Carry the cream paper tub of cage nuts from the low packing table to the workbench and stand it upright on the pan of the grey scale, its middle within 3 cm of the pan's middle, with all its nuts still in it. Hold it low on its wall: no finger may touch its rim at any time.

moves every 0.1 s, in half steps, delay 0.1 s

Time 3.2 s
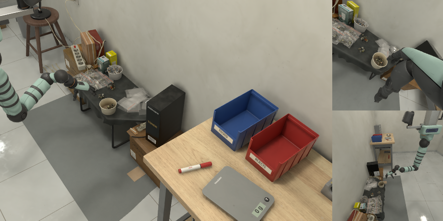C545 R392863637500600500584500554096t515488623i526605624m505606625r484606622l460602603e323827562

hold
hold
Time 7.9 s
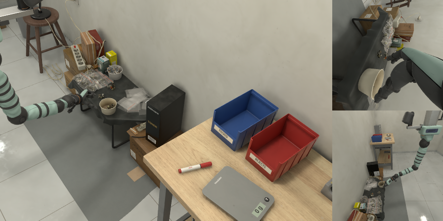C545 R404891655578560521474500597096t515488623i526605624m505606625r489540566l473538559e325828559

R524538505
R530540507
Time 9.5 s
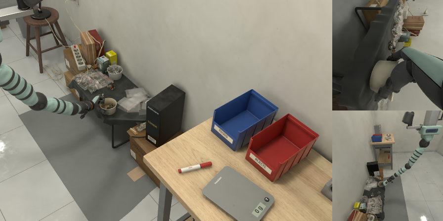C545 R420907659578560521474500597096t515490624i526603625m505605625r489540566l473538559e347820577

Ri500503499m500498500
R501500498t500516503i500501500m500493501r500500498l500500498
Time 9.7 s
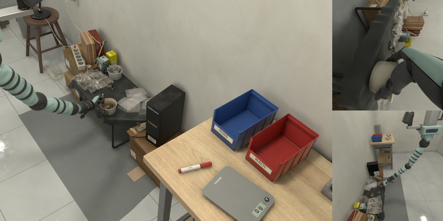C545 R419907659578560521474500597093t515492624i525597627m505602625r489540566l473538559e347820577

R500500500t500526503i500494502m500487500r500500497
Rt501529502i499489502m500485500r500500497l500500497
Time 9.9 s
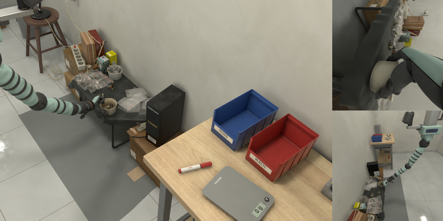C545 R420907659578560521474500597092t515494624i525600626m505603625r489540566l473538559e347820577

Rm500484500r500500497
Rm500484500r500500497l500500498
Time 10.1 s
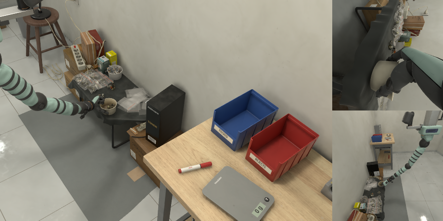C545 R420907659578560521474500597088t515497625i525598627m505603625r489540563l473538557e347820577

Rr500500497l500500498
Rr500500497l500500498
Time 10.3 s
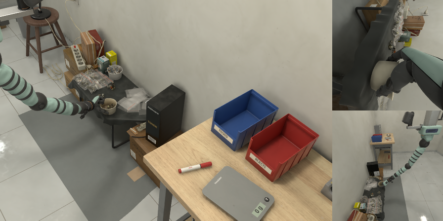C545 R420907659578560521474500597086t514498625i525597627m505602625r489540562l473538556e347820577

hold
R499494502t502524501i500492502r500501497l500501498
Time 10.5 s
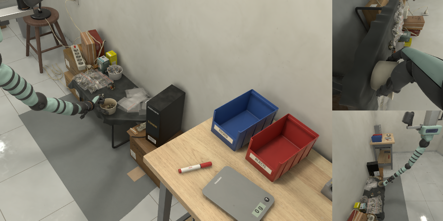C545 R420907659578560521474500597085t514499625i525597627m505601625r489540560l473538555e347820577

R497488500
R497478500
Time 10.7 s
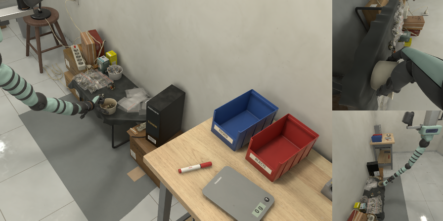C545 R420907659578560521474500597084t515500626i525597627m505601625r489540558l473538554e346821576

R497466498t500522501m500485501r500501499l500501498
R496456499
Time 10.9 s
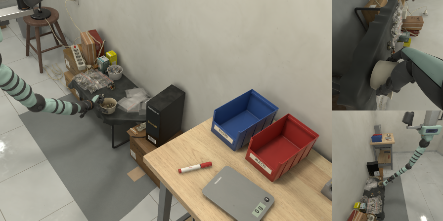C545 R419905659577560521474500597084t516500626i525597627m505601625r488541557l473539553e344822574

R496452499
R496458499i500492501r500501499l500501499
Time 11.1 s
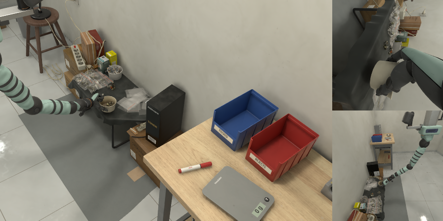C545 R419900659577560521474500597084t516500626i525596627m505600626r488542556l472539552e340824571

R498470499
R500486500
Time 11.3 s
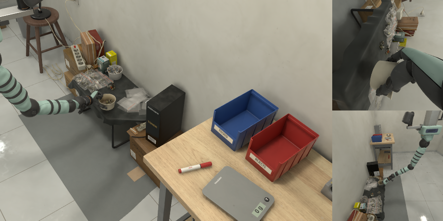C545 R418895659577560521474500597084t516500626i525596627m505600626r488542556l472540551e337825569

R500496500
hold
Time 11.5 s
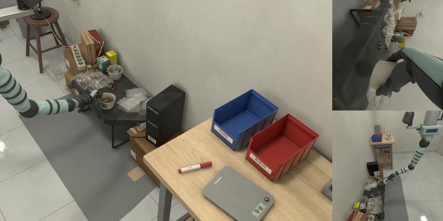C545 R418893658577560521474500597084t516500626i525596627m505600626r488543556l472540551e336825568

hold
hold
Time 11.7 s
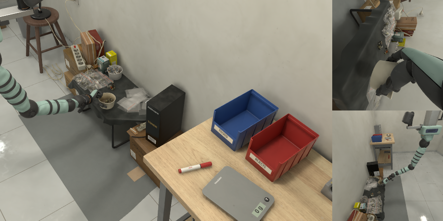C545 R418893658577560521474500597084t516500626i525596627m505600626r488543556l472540551e336825568

Rt499523501i500492502
R500498503
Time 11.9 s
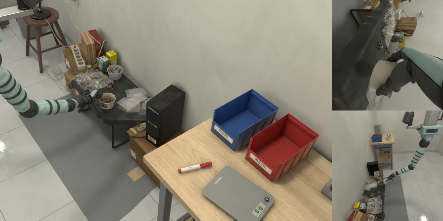C545 R418893658577560521474500597084t516500626i525596627m505600626r488543556l472540551e336825568

R502500504
hold
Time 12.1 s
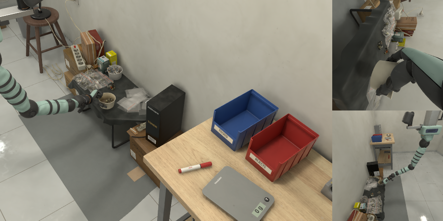C545 R418893659577560521474500597084t515500626i525597627m505600626r488543556l472540551e336825568

hold
hold
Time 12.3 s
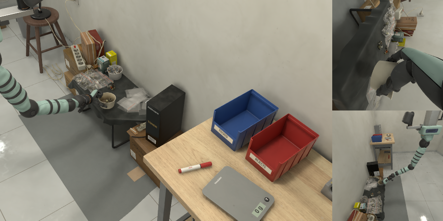C545 R418893659577560521474500597084t515500626i525596627m505600626r488543556l472540551e337825568

R502476491501502498500
R506450482
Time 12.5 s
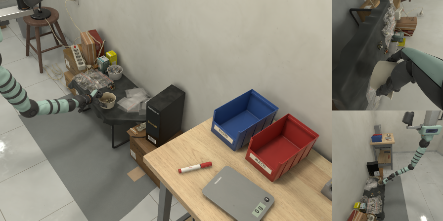C545 R418893659577560521474500597084t515500626i525596627m505600626r488543556l472540551e337825568

R513432470500504497500
R521420461501508496500
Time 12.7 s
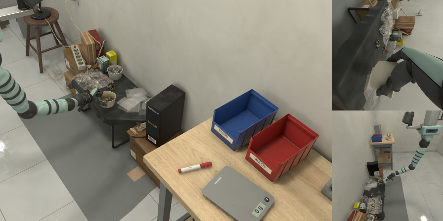C545 R419888657578559520475500597084t515500626i525596627m505600626r488543556l472540551e334826565

R531416455501510498500
R537416450500512500500
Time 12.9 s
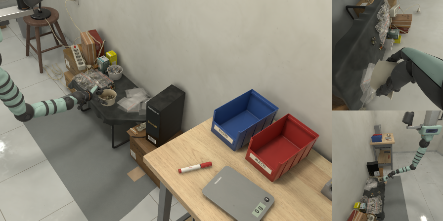C545 R421879653579558518478500597084t515500626i525596627m505600626r488543556l472540551e331827562

R545418446501514498500
R546422445501514498500
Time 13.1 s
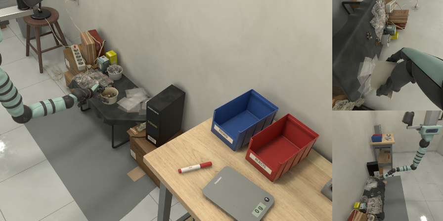C545 R425870647580558515482500598084t515500626i525596627m505600626r488543556l472540551e330828560

R546424442500514500500
R547422443500514500500
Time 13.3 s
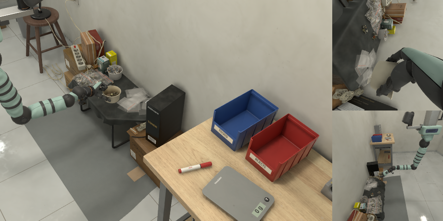C545 R430861640581558511487499599084t515500626i525596627m505600626r488543556l472540551e330828558

R549422444498514499500t500522500i500493501
R547424443498514499500
